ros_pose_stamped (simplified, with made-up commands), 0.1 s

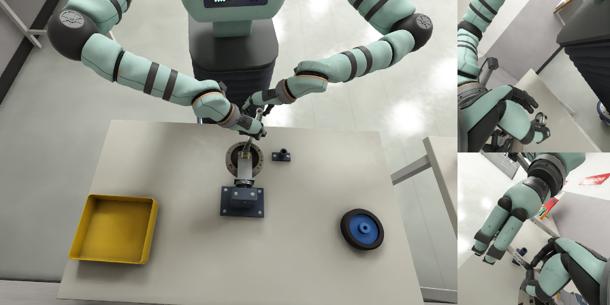R 448 18 109, -5 16 -99, 40 91 12, 4, tips 15 26 91, 15 47 92, 6 37 53. L 372 40 117, -1 -10 -100, 9 99 -10, 38, tips 13 -14 104, 18 -65 105, 4 -64 105. Base. Camera 787 -86 720, -43 4 -90, 9 100 1
right_pose: {position: {x: 0.4480, y: 0.0183, z: 0.1092}, orientation: {x: -0.201, y: -0.976, z: -0.072, w: 0.040}}
right_gripper: {position: 0.0038}
right_thumb: {thumb_x: 0.0147, thumb_y: 0.0258, thumb_z: 0.0905}
right_index: {index_x: 0.0154, index_y: 0.0469, index_z: 0.0921}
right_middle: {middle_x: 0.0056, middle_y: 0.0375, middle_z: 0.0527}
left_pose: {position: {x: 0.3721, y: 0.0402, z: 0.1174}, orientation: {x: -0.047, y: -0.998, z: 0.048, w: 0.003}}
left_gripper: {position: 0.0376}
left_thumb: {thumb_x: 0.0129, thumb_y: -0.0144, thumb_z: 0.1042}
left_index: {index_x: 0.0182, index_y: -0.0648, index_z: 0.1048}
left_middle: {middle_x: 0.0035, middle_y: -0.0643, middle_z: 0.1050}
base: {forward: 0.0000, left: 0.0000, turn_left: 0.000}

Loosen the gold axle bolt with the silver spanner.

right_pose: {position: {x: 0.4466, y: 0.0146, z: 0.1092}, orientation: {x: -0.177, y: -0.981, z: -0.070, w: 0.040}}
right_gripper: {position: 0.0001}
right_thumb: {thumb_x: 0.0152, thumb_y: 0.0288, thumb_z: 0.0891}
right_index: {index_x: 0.0164, index_y: 0.0420, index_z: 0.0895}
left_pose: {position: {x: 0.3665, y: 0.0262, z: 0.1179}, orientation: {x: -0.043, y: -0.998, z: 0.049, w: 0.002}}
left_gripper: {position: 0.0374}
left_thumb: {thumb_x: 0.0129, thumb_y: -0.0143, thumb_z: 0.1042}
left_index: {index_x: 0.0182, index_y: -0.0649, index_z: 0.1050}
left_middle: {middle_x: 0.0036, middle_y: -0.0636, middle_z: 0.1049}
base: {forward: 0.0000, left: 0.0001, turn_left: 0.000}
